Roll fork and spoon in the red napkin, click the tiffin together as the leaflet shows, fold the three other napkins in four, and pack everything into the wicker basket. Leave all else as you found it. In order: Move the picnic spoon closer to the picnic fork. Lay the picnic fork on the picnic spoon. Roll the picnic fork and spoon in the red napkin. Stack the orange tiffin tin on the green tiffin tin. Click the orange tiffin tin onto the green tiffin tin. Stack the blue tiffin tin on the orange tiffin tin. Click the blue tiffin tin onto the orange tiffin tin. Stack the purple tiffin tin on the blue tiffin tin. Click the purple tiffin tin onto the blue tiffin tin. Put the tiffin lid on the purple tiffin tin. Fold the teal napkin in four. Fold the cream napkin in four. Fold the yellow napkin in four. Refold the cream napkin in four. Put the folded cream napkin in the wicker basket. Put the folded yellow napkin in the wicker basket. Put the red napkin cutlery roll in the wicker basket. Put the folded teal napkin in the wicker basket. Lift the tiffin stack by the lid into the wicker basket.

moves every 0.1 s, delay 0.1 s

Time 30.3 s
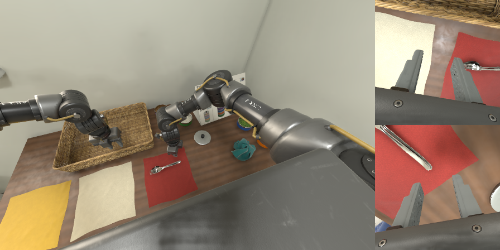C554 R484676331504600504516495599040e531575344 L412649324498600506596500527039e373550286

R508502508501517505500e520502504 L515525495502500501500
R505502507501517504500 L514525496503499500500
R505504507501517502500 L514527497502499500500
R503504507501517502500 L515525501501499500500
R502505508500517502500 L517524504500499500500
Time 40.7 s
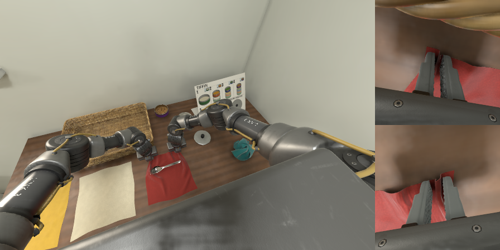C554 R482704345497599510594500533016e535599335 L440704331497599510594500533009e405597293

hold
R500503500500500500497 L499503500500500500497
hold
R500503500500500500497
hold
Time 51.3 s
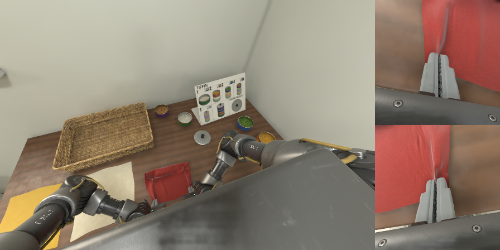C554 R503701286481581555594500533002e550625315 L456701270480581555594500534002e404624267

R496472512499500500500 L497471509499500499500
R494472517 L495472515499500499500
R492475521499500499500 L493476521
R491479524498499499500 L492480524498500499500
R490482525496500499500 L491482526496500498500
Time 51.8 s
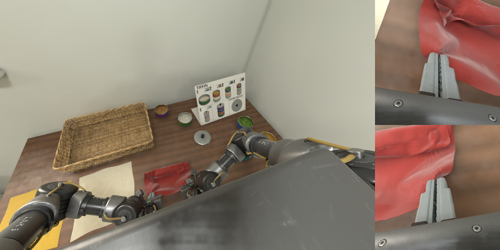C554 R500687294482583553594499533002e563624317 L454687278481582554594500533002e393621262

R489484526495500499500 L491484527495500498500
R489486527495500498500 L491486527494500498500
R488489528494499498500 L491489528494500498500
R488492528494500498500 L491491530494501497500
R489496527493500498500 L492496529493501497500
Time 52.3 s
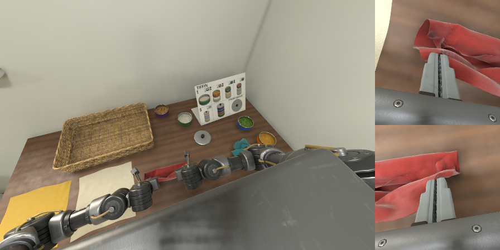C554 R495680309485589543594499534002e579632303 L449679293485589543594500533002e385628239

R490500526491500497500 L491501526491500497500
R493506523490500496500 L491505524490500497500
R493508521490500495500 L492508521489499497500
R492510521489500495500 L493511520489499496500
R491511519488500496500 L494512520488500496500
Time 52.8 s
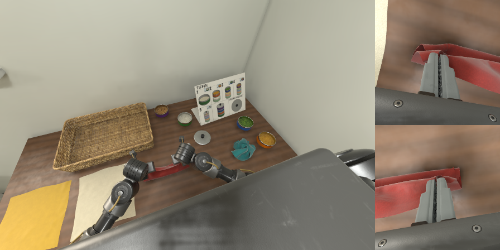C554 R491681322491596526594499534002e566644275 L443681306491596526594500533002e415644222

R491513517488500496500 L495513519488500496500
R491514517489500496500 L495513519489500496500
R492517517489500495500 L495518517489500496500
R493522516489500496500 L495522518489500496500
R494525514490500496500 L496525516489500497500
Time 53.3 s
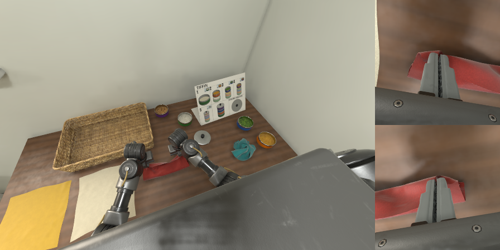C554 R487690332499600504594500534002e544643275 L440690315499600504594499533002e434644235

R495527512491500497500 L497527512491500497500
R496522508494500498500 L498523508494500498500
R497517504497500499500 L499517504497500499500
R499509501 L500508502499500500500
R500502500500500500500 L500502500
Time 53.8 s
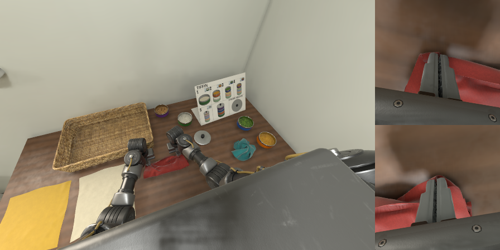C554 R485702337503600491594500534002e534639283 L439702320503600491594500533002e438640248

hold
hold
hold
R501500501500500500528 L498500500500500500528
R502500501 L498500499
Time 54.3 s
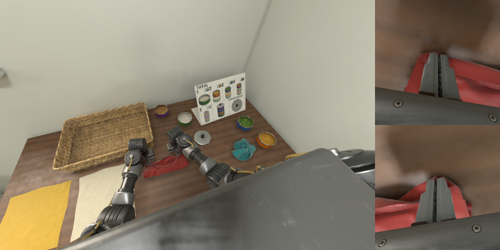C554 R485702337503600491594500534002e533639283 L439702320503600491594500533002e438640248

R503500501 L498500499
R503500500 L498500499
hold
hold
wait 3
R499491502502497501532 L500491502502504501536
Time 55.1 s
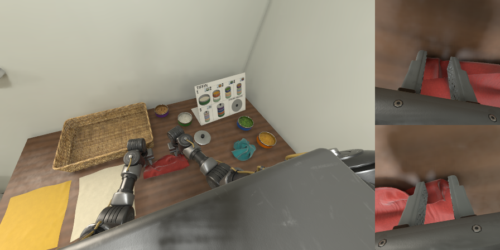C554 R486702337503600491594500534030e534639283 L438702320503600491594500533030e438640247

R498482504504492502500 L499482504505508501500
R498480504505488502500 L499480504506512501500
R498483502505486502500 L500483502505514502500
R499488500504484502500 L501488501504516502500
R500493498502483501500 L502493499502517501500
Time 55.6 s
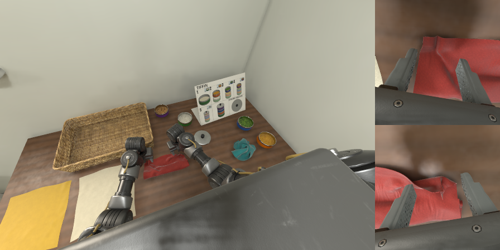C554 R485694339501600499587500549062e536640282 L438694322500600499599500517061e436641245

R501495496502483500500 L503495498501517500500
R501496495502483500500 L504496496501517501500
R501496493501483500500 L505496495501517501500
R501497492501482500500 L506497494501518501500
R501497491501482500500 L507497494501518501500
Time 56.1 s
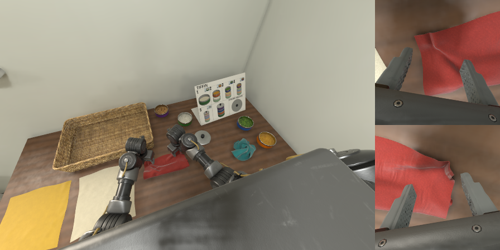C554 R485691336500600503567498574062e538641279 L439691320498600502599502485066e436642242

R501498491501483500500 L507498493501517501500
R501498490501483500500 L507498493501517500500
R501499490502483500500 L507499493501517500500
R501499491502483500500 L507499494501517501500
R501499490501483500500 L507500493501517501500
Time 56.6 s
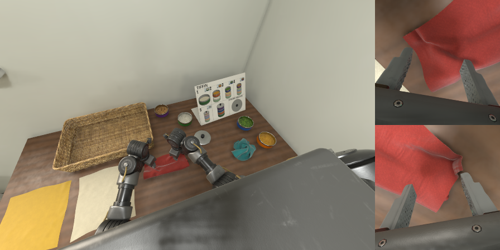C554 R486690331499600505540496592062e540642274 L443690317498600505588504453066e438643237

R501500490500482499500 L506500493500518501500
R501501490500483499500 L506500493500518501500
R502501490500483499500 L507501492499517501500
R502502489500483499500 L507502492499517501500
R502503489499483499500 L507503492499517500500
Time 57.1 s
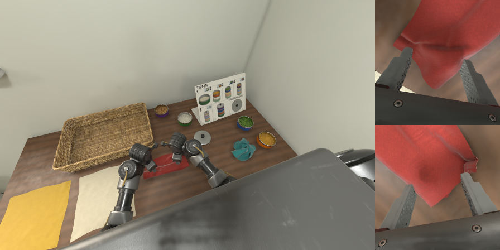C554 R487690326498600506508494600062e541643270 L447690313498600506568506427066e440644234

R502503488499483499500 L507503491499517500500
R502504487500483499500 L508504491499517501500
R502504488500483499500 L508504491499517501500
R502503490500486499500 L506504492499514500500
R501503492500490499500 L504503494500509500500
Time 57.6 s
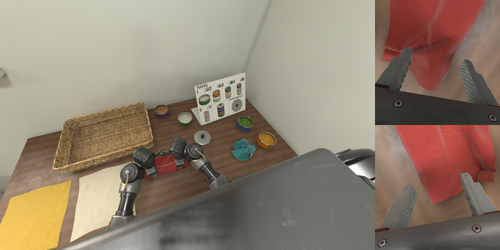C554 R488692319498600505475495597062e542644265 L451692308498600505541505409066e442645231

L502501497500505500500
hold
R500500500500500500500
hold
R500501501499500500504 L501502501
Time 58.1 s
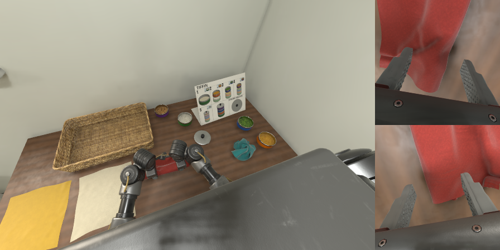C554 R488693317499600505466495594062e543644264 L452693306499600505532505406066e443645229

R498508504497500499500 L500509504497500499500
R496515506495500498500 L499515507495500499500
R497512504 L499511507496500499500
hold
R500500499
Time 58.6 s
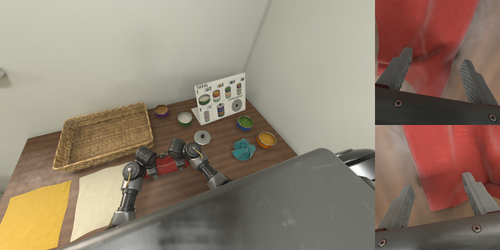C554 R487698319501600499466501594066e541643267 L452697308500600499532499405066e443644233

hold
hold
hold
R500500501
hold
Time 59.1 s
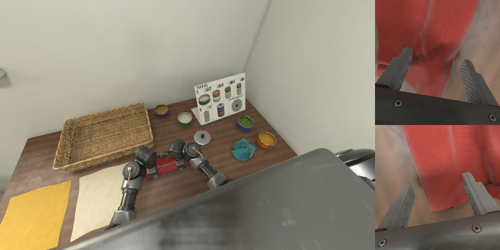C554 R487697319501600500466500594066e540643268 L452697309500600499532499405066e443644234

hold
hold
R500502500 L500503500
R500505500 L500505501
R500506500 L500506500
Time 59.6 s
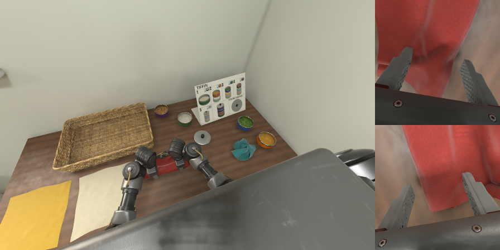C554 R487698319501600500466500594066e541643268 L452698309500600499533499405066e442644234

R500506500 L500506500
R500506500 L500506500
R500506500 L500505500
R500506501 L500506500
R500505500 L500506500
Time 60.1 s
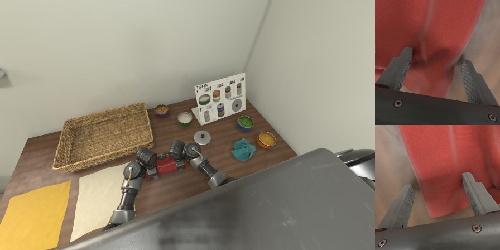C554 R487701319501600500466500594066e542644270 L451701309500600499533499405066e441644234

R500505500 L500505500
R500505500 L500505499
R500504500 L500505499
hold
R500501500
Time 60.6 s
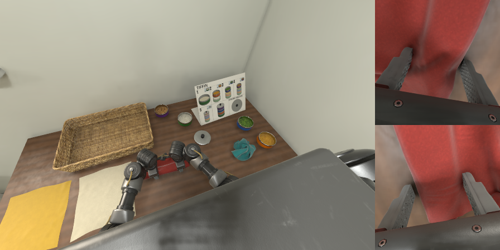C554 R487704319501600500466500594066e543644271 L451704309500600499532499405066e439644234

hold
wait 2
R500500501500500500497 L500500500500500500497
R500500502
R499499502 L500499501
R499499502500500500497 L500499501500500500497
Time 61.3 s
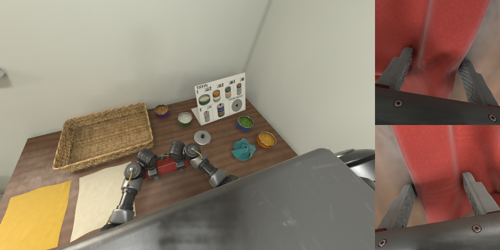C554 R487704320501600500466500594063e543643272 L451704309500600499532499405063e439644234

R499500502
R499500502500500500497 L500500500500500500497
R499500503
R499500503500500500497 L500500501500500500497
R499500502
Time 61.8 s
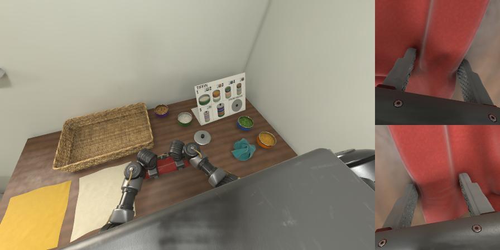C554 R486704321501600500466501594054e543643273 L451704309500600499532499405054e439644235

R499499502500500500497 L500500500500500500497
hold
R500500501500500500497 L500500500500500500497
hold
R500500500500500500497 L500500500500500500497
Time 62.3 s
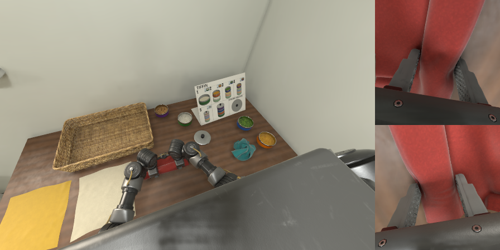C554 R486704322501600500466501594048e542643274 L451704309500600499532499405048e439644235

hold
R500500500500500500497 L500500500500500500497
hold
R500500500500500500497 L500499500500500500497
hold
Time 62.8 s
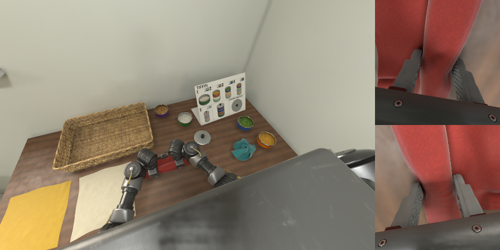C554 R486704322501600499466501594042e542643274 L451704309500600499532499405042e439644235

R500500500500500500497 L500500500500500500497
hold
R500500500500500500497 L500500500501500500497
hold
R500500500500500500497 L500500500500499500497
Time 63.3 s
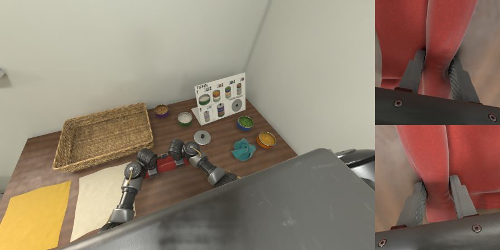C554 R486704322501600499466501594034e542643274 L451704309500600500532500405034e439644235

hold
R500500500500500500497 L500500500500500500497
hold
R500500499500500500497 L500500500500500500497
hold
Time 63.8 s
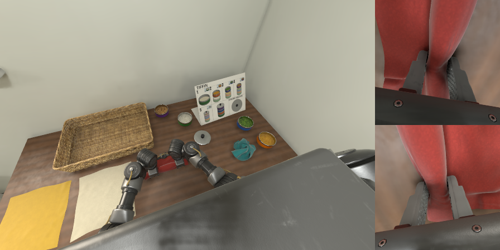C554 R486704322501600499466501594028e542643274 L451704309500600500533500406028e439644235

R500500500500500500497 L500500500500500500497
hold
R500500500500500500497 L500500500500500500497
hold
R500500500500500500497 L500500500500500500497
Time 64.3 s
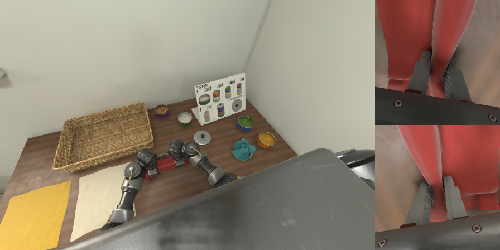C554 R486704322501600499466501594019e542643274 L451704309500600500533500406020e439644235

hold
R500500500500500500497
hold
R500500500500500500497
hold
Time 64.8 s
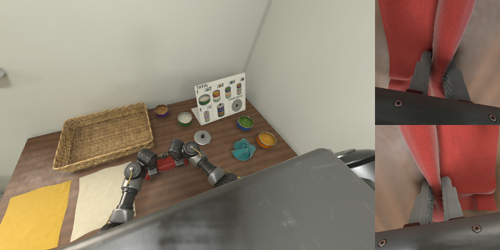C554 R486704322501600499466501594013e542643274 L451704309500600500533500406018e439644235

R500500500500500500497
hold
hold
R500499501 L499500499
R500494501501500501500 L499495499501500500500
R500488500502500501500 L499489500502500501500
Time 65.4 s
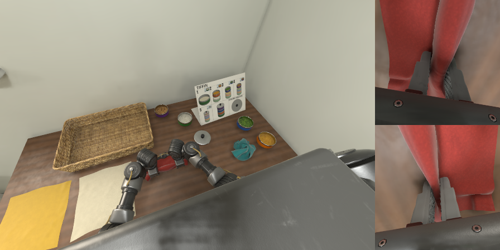C554 R486704322501600499467501594009e542643273 L451703309500600500533500406019e439644235

R501482499504500501500 L500483499503500501500
R502478499505500502500 L500478498505500502500
R503479496506500502500 L501478496506500503500
R503480494508500502500 L502480493507500503500
R504484491508500502500 L502484491507500503500
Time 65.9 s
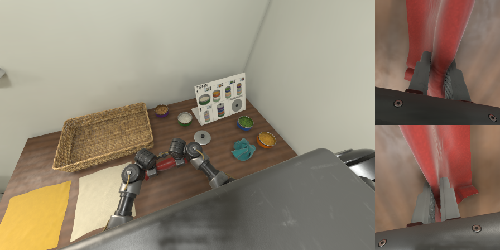C554 R486694321497600506467493594009e543644268 L452694309497600508534508406019e439645230

R504488491508500503500 L503488490508500503500
R504492490508500503500 L503492489508500503500
R504494490508500502500 L504494489507500502500
R504497491506500502500 L503496491506500502500
R503499494504500502500 L502499494504501501500
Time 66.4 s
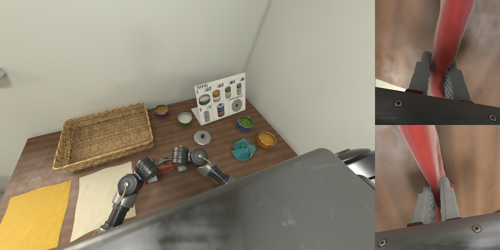C554 R488688316492597522468477592009e556645267 L453688303492597522533524409019e427645222

R502500497502500501500 L501500496502501500500
hold
hold
hold
hold
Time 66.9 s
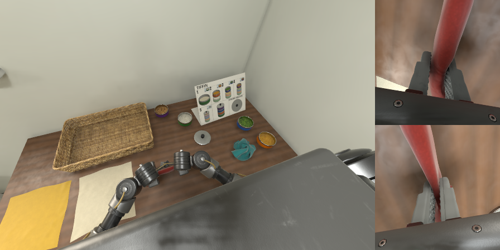C554 R489687314491596525468473591008e561645269 L454688301491596527533528410019e421645221

hold
hold
L500500500
hold
hold
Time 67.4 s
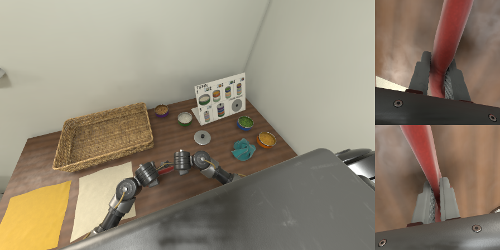C554 R489688314491596525468473591008e561645269 L454688302491596527533528410019e421645221

hold
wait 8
R498503503502500500500 L499503503501500501500
R497507507503500501500 L498506507502500502500
R496510511504499502500 L497509512503501502500
R494511512505499502500 L497511514504501502500
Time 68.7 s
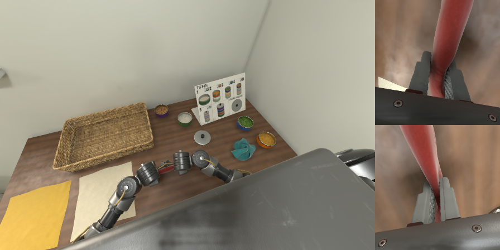C554 R488690316490595528469470590008e563644274 L453689304489595529532531411019e418644224

R494509511506500502500 L498509514506501502500
R495508510507500503500 L497508511506501502500
R496507509506500503500 L497507509506500501500
R498507509506500503497 L497506509506500501500
R497506507506500503500 L498506508506500502500
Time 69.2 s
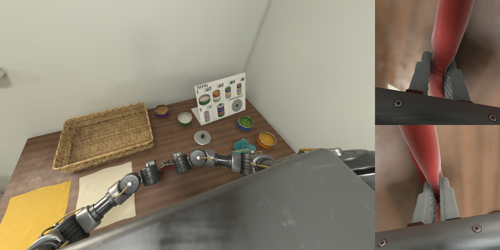C554 R485694322486591539470458586008e568637296 L452694310486591539530542414019e402637238

R498505508506499502500 L498505508506500502500
R497505507506499502500 L497505508506500502500
R497505507506499502500 L497505507506500502500
R497505506506499502500 L497504507506500502500
R498505507506500502500 L497504507506501502500
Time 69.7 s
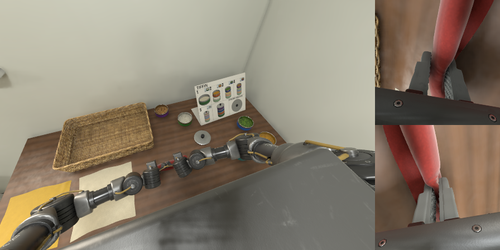C554 R484697326482585550472447580006e566627313 L450697314482585549528553420019e394628253

R498505507506500502500 L498504507506501502500
R498504506506500502500 L497503507507500502500
R498503506506500502500 L497503506507500502500
R499503506506499502500 L497503506506500502500
R499502505505499502500 L497502505505500502500
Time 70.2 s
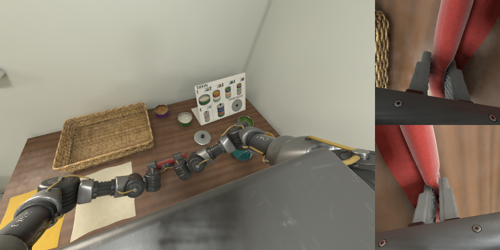C554 R482700330479578559475437573006e558620322 L449700318479577560525563427019e394620266

R500501503503500501500 L498501503503500502500
R500501501502500500500 L499500501502500501500
hold
hold
hold
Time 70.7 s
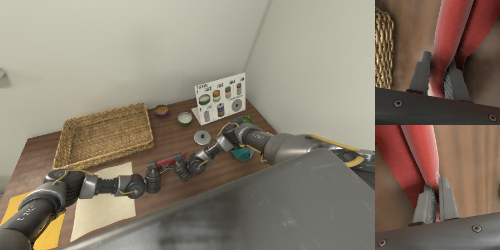C554 R482700331477574563476433570007e553617325 L448700319478574563524567430018e397617271

hold
hold
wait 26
R501500500500500500515 L500500500500500500512
hold
L500499500
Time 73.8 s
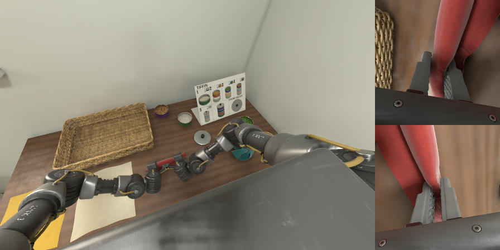C554 R482700331478574563476433570017e553617325 L448700319478574563524567430023e397617271

hold
R499500499
hold
R500500499 L500499500
R501500499
